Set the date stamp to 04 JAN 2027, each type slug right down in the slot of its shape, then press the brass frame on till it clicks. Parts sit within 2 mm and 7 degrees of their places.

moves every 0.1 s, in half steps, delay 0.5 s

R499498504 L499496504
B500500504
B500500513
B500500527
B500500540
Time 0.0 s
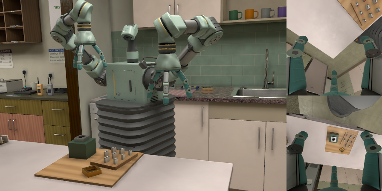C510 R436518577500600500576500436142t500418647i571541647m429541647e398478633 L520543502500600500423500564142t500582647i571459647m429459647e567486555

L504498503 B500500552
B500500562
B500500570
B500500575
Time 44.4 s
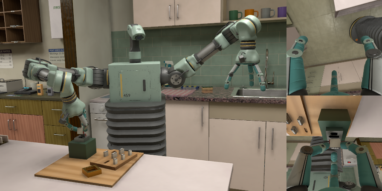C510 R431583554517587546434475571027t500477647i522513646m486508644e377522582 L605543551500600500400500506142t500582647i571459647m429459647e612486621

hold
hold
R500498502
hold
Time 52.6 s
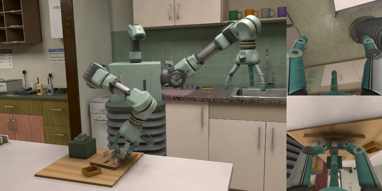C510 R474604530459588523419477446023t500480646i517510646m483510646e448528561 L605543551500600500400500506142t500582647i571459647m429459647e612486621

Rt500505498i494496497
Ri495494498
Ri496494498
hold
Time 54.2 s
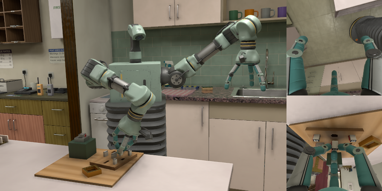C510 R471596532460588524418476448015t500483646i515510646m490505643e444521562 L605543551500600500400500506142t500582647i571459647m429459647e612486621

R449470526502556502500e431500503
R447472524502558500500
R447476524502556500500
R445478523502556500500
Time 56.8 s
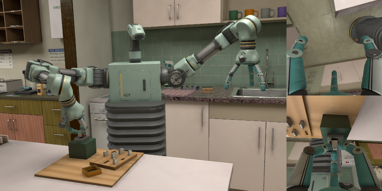C510 R431584551515587548430475567015t500483646i516509646m490505643e380523579 L605543551500600500400500506142t500582647i571459647m429459647e612486621

hold
R499500504500504502500
R499502504503508509500
R499504504502510511500
R499504504
R499504504
R499504504
R497506504
R498508502
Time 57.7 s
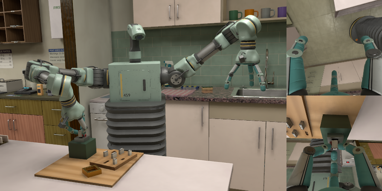C510 R431585551514587548433473569015t500483646i516509646m490505643e381523579 L605543551500600500400500506142t500582647i571459647m429459647e612486621

R498508502
R500508502
R500506502
R499504504
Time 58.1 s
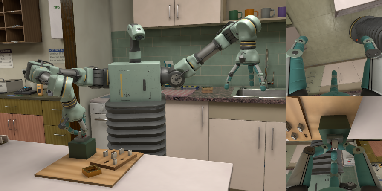C510 R431586551513587548435471570015t500483646i516509646m490505643e381523579 L605543551500600500400500506142t500582647i571459647m429459647e612486621

R497502504
hold
hold
hold
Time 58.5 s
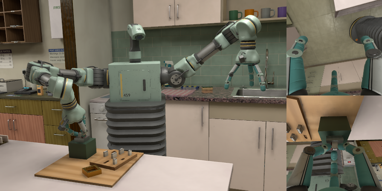C510 R431588551513587548435471570015t500483646i516510646m490505643e381524578 L605543551500600500400500506142t500582647i571459647m429459647e612486621

Rt500503499i496496498
Rt500501499i499499499
Rt500499500i501500500m499500500
Rt500498500i502501500m498501500
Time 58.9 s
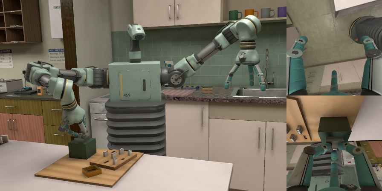C510 R431588551513587548435471570015t500483646i516509646m490505643e381525578 L605543551500600500400500506142t500582647i571459647m429459647e612486621

R500498502t500496500i503501500m496502500
R500496502t500499500i500499499m499501500
R500488500t500494501i503501500m495503501
R501480494t500484501i511506500m486508502
R508476479t500478501i518510501m478513503
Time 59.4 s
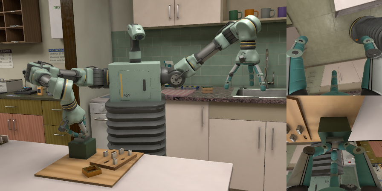C510 R431588551513587548435471570017t500482646i517511646m490505643e381525578 L605543551500600500400500506142t500582647i571459647m429459647e612486621

R514478462498504502500t500480500i518510500m478513502
R521486445493510503500t500488500i512507500m485509501
R523494435487516504500
R523504433481522505500m496502500
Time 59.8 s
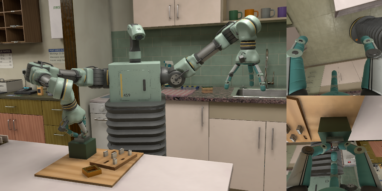C510 R431587550513587548435471570030t500475646i522513646m483509644e381524578 L605543551500600500400500506142t500582647i571459647m429459647e612486621

R523510435476528508500
R523516437474532510500m499501500
R523518437474534512500
R525520437473534514500
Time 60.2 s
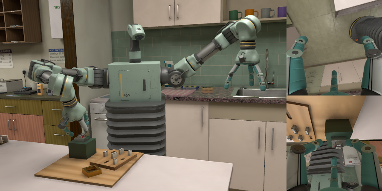C510 R434584543514588546438472573072t500455647i538522647m463521646e388522574 L605543551500600500400500506142t500582647i571459647m429459647e612486621

R525524437475536516500
R524526439475536516500
R524530441477534516500
R522534443479532517500
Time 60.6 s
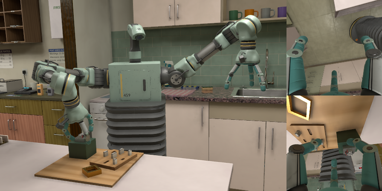C510 R438586530515594530453480586075t500455647i539523647m461523646e392524571 L605543551500600500400500506142t500582647i571459647m429459647e612486621

R521536447481528517500
R518536454486522514500
R514534466490516511500
R508528479
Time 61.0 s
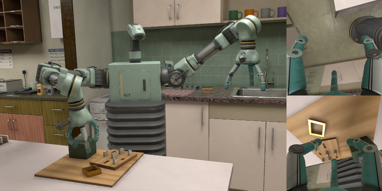C510 R443591518510599513475490596075t500454647i539523647m461523646e398527568 L605543551500600500400500506142t500582647i571459647m429459647e612486621

R504518490
R500510498
hold
hold
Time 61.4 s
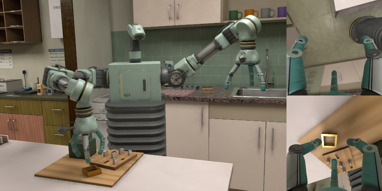C510 R447599507501600501493499600075t500454647i539523647m461523646e406530564 L605543551500600500400500506142t500582647i571459647m429459647e612486621

hold
hold
hold
hold
